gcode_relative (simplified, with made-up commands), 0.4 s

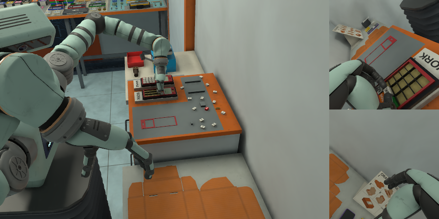R 364 -375 1307, 0 0 -100, 100 0 0, 81, tips 13 -10 103, 18 89 104, 3 90 105. L 419 393 950, -10 -1 -100, -14 99 0, 5, tips 14 -26 90, 15 -50 92, 5 -36 58. Base. Camera 447 -695 1666, 0 80 -60, 100 -2 -4

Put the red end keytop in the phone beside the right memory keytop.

T2 G91 G1 X6.8 Y-2.9 Z14.7 A-0.2 B-0.4 C-6.7 S13.7
T2 M100 (thumb) 0.0 3.6 0.1
T2 M100 (index) -1.0 -6.7 0.1
T2 M100 (middle) -0.3 0.0 2.3
